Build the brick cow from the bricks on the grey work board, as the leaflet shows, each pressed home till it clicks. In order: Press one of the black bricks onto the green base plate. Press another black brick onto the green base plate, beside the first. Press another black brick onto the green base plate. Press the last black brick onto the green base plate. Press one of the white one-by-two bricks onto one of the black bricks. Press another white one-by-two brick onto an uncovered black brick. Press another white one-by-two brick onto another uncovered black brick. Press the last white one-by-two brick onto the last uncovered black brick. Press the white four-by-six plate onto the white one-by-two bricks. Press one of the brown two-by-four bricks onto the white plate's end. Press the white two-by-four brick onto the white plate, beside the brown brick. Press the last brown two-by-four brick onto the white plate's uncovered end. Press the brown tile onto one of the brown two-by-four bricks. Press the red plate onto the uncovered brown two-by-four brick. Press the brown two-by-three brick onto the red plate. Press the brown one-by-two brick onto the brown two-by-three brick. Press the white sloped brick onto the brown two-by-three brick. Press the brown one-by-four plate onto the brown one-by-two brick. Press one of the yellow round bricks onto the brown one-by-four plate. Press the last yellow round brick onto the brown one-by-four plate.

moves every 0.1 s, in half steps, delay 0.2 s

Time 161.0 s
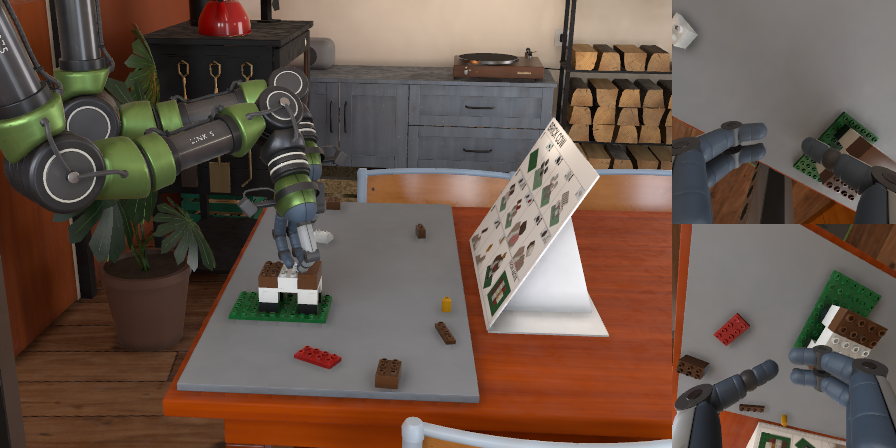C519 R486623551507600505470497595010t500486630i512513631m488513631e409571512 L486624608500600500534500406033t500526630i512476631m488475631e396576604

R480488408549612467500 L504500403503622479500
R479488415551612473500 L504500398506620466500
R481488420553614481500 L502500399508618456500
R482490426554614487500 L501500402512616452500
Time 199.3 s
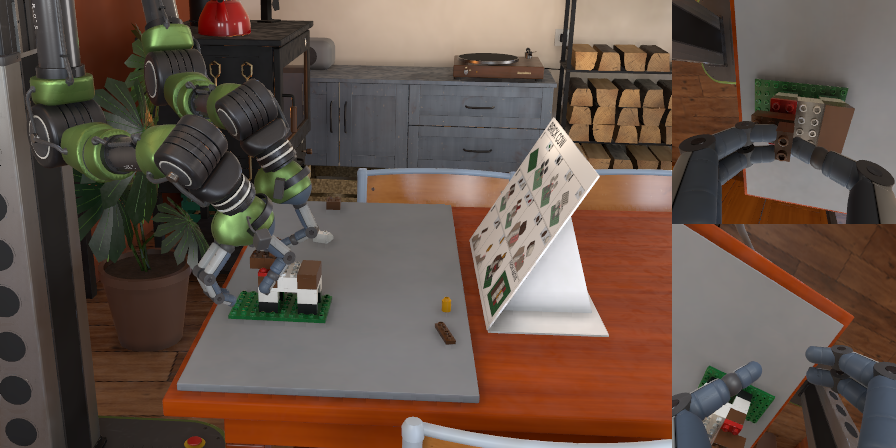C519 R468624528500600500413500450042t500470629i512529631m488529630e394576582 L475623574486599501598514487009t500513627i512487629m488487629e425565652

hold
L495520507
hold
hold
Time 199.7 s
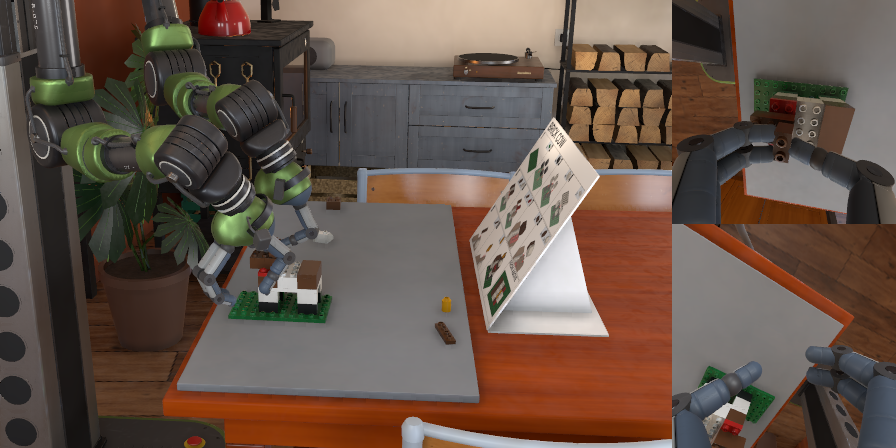C519 R468624528500600500413500450042t500470629i512529631m488529630e394576582 L475624574486599500598514487008t500511625i512486628m488486629e425565652

L497498504
L498482501500500500500
L498478501
hold
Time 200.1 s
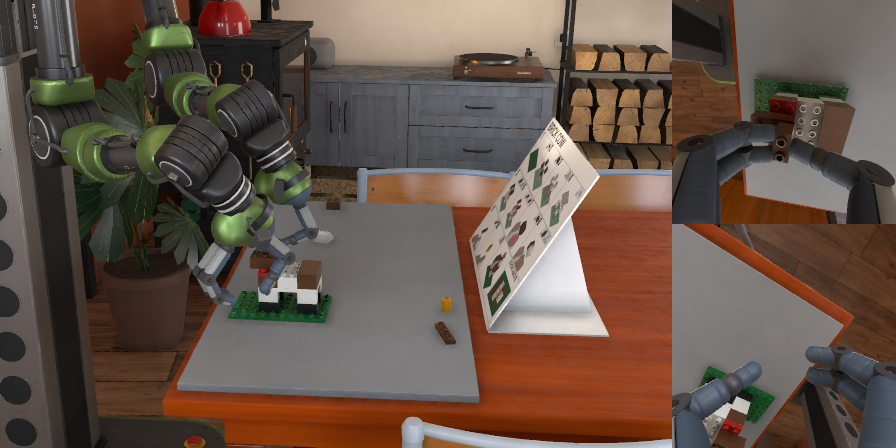C519 R468624528500600500413500450042t500470629i512529631m488529630e394576582 L475624574486599501598514487009t500512626i512486629m488486629e425565652

hold
hold
hold
hold
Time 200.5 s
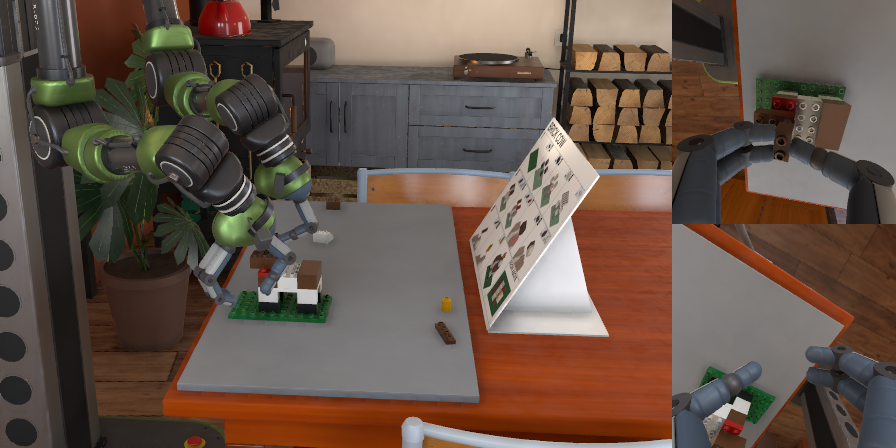C519 R468624528500600500413500450042t500470629i512529631m488529630e394576582 L475621574486599500598514487009t500512626i512486630m488486630e425566653

L501502502502498508500
L500506504503498514500
L500508504501498515500
L498510505
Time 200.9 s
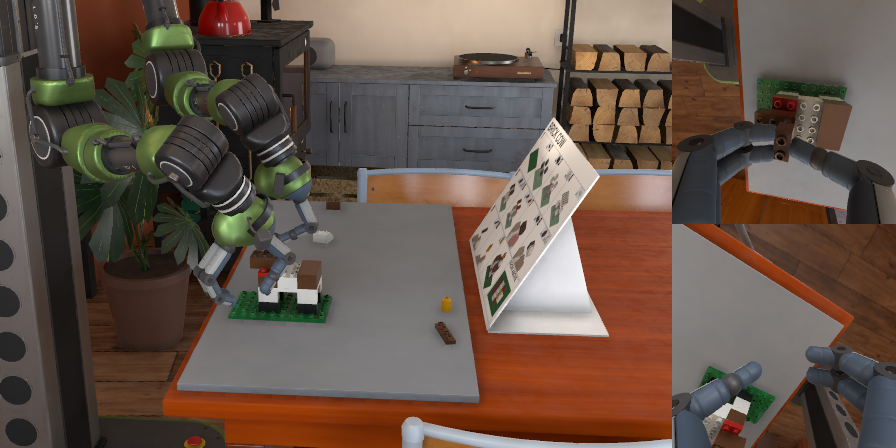C519 R468624528500600500413500450042t500470629i512529631m488529630e394576582 L475621574485599501598515488009t500512626i512486630m488486630e425565652

L499510503
L499510503
L497512504
L497516504
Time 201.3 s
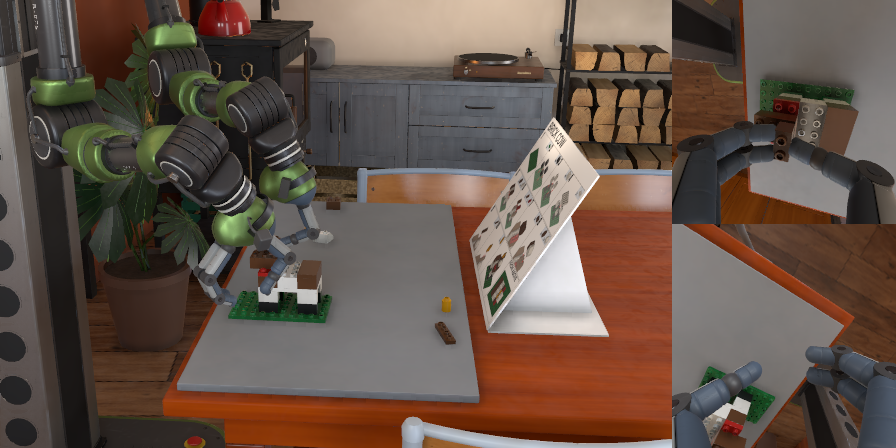C519 R468624528500600500413500450042t500470629i512529631m488529630e394576582 L475623575479598501597521488009t500512626i512486630m488486630e427564652

L495518504
L495518504
L495514504
hold
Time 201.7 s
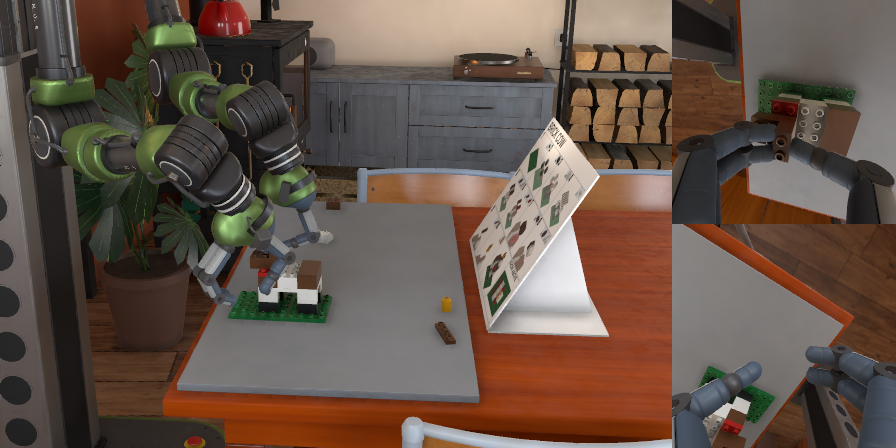C519 R468624528500600500413500450042t500470629i512529631m488529630e394576582 L475625574479598501597521488009t500512626i512486629m488486629e427564652

Lt500485491i500516493
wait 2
L496506502t500492496i500508497m500508497
L498500501500500500500t500500499i500501500m500501500
L499498498t500501500i500499500m500499500
Lt500502500i500498500m500498500
Lt500503500i500497500m500497500
R500498504500498500500 L498492501
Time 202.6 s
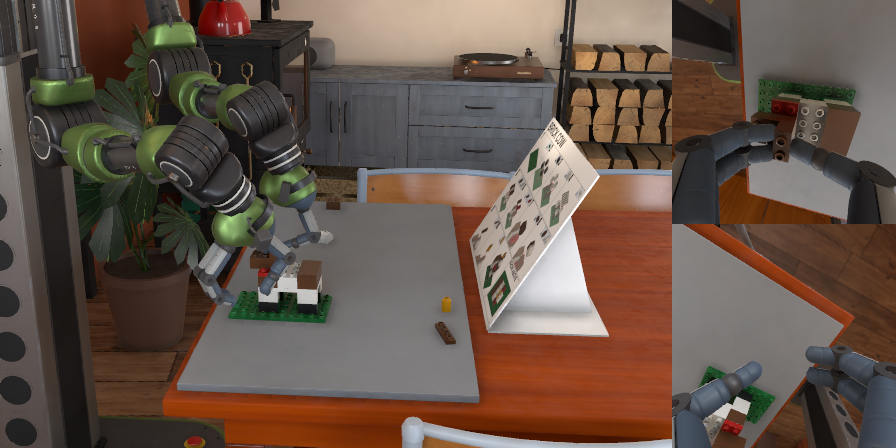C519 R468624528500600500413500450042t500470629i512529631m488529630e394576582 L475625574479598501597521488012t500513626i512484630m488484630e427564651

R501496515500484500500 L499476503t500502500
R504492531500466500500 L498456510500498500500t500502501
R510484557499436498500 L500442542499490498500t500503502i500499500m500499500
R515478582496410497500 L503436579498482496500t500504503i500499501
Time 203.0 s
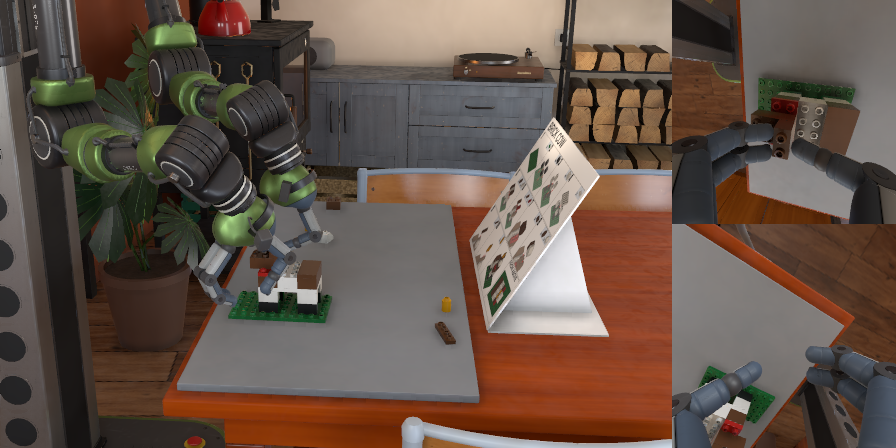C519 R468624528500600500414500449042t500470629i512529631m488529630e394576582 L475624574479598500597521488017t500516626i512482630m488482630e427564651

R519472604493390490500 L507450624500474496500
R520470619488382484500 L508470654502470495500m500499501
R520470628482380473500 L510486671502466495500t500502501
R520472633476380465500 L509494678502466495500
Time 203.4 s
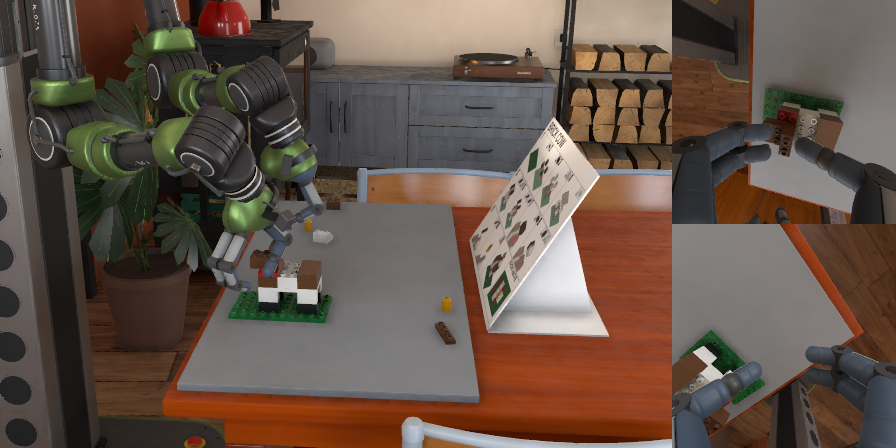C519 R470621539502600498442499418042t500470629i512529631m488529630e394576581 L476615583481598498598519495022t500519628i512481630m488481630e425568658

R519476631472382460500 L510496680504464494500
R519482626467384460500 L510498680504464494500
R517486618464384462500 L510498680504464494500
R517492612461384466500 L510498680504464494500
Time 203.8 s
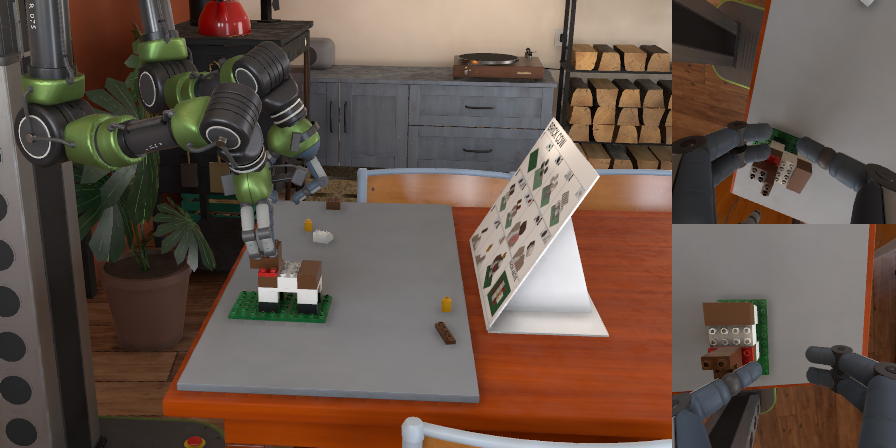C519 R474617558521597493503492400042t500470629i512529631m488529630e387575584 L478613610484599495598516513024t500521629i512480631m488480631e417574676

R515502604459382471500 L511498679504466494500
R514512598457382476500 L511498677505466493500
R515520591455382482500 L511498677505466493500
R515524586455382486500 L509498678506464495500
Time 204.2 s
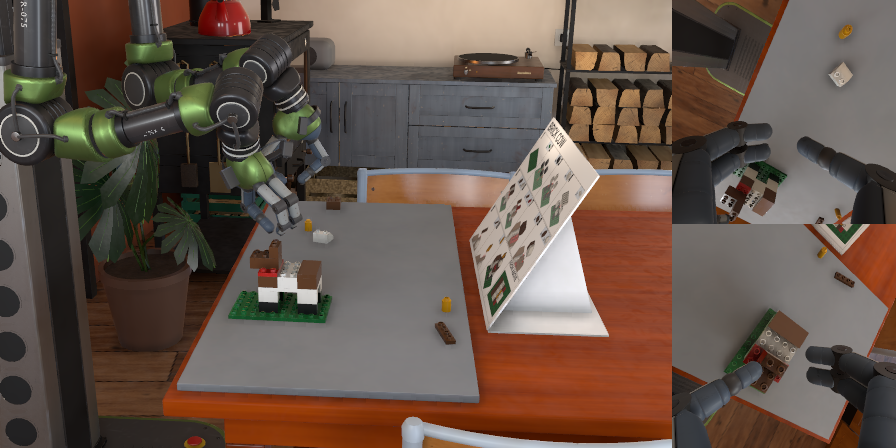C519 R478615576544589494557466425042t500470629i512529631m488529630e380574583 L480612638489599494594513532024t500521629i512480631m488480631e406576690

R516526583453382490500 L509498678506464495500
R515526582453382494500 L509498678506464495500
R515526582453382499500 L511500677508464494500
R516526583453382503500 L511500677508464494500
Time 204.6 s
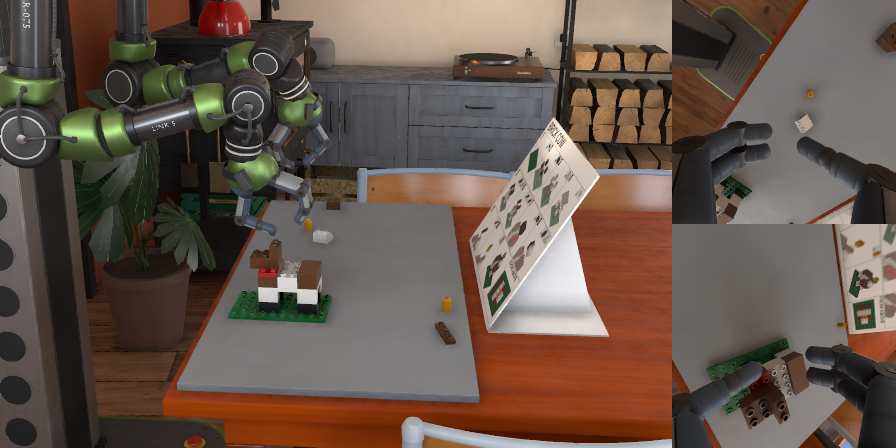C519 R481619591553584504584448484042t500470629i512529631m488529630e381575579 L482612666493600494586509550024t500521629i512480631m488480631e394575695

R517528585453382508500 L511498677508464494500
R520528588451384513500 L511498677508464494500
R520528592451384519500 L510498675509466496500
R523528598451386526500 L510498666507468497500
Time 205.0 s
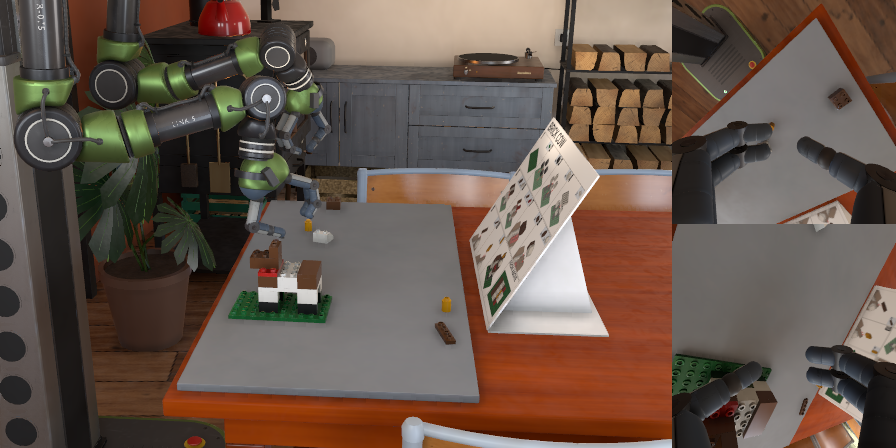C519 R484623604547587515572453550042t500470629i512529631m488529630e388575578 L484612693497600495575506566024t500521629i512480631m488480631e389574692

R524532604452386534500 L507498639507474497500
R525534610454388538500 L505500602505480497500
R526534617460386537500 L503500561
R524534617467384532500
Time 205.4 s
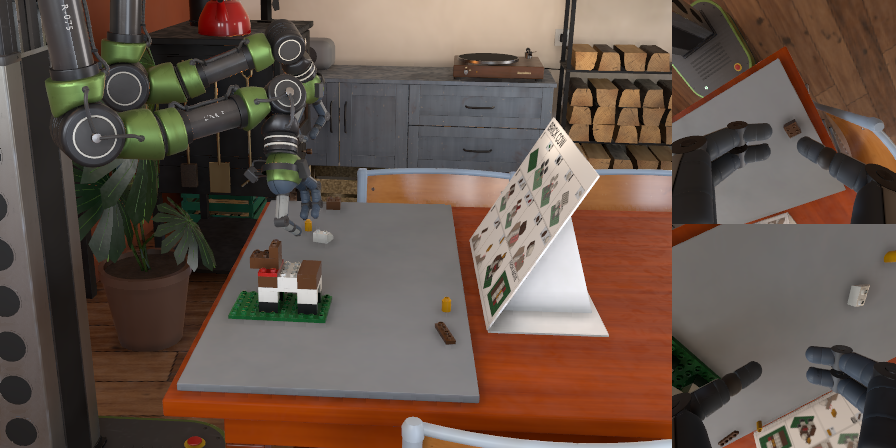C519 R487629619526596513530479593042t500470629i512529631m488529630e403575585 L486612719499600498562502578024t500521629i512480631m488480631e393575688

R523534616477378520500
R520534610486376511500
R520534606494376505500
R519534598499382503500
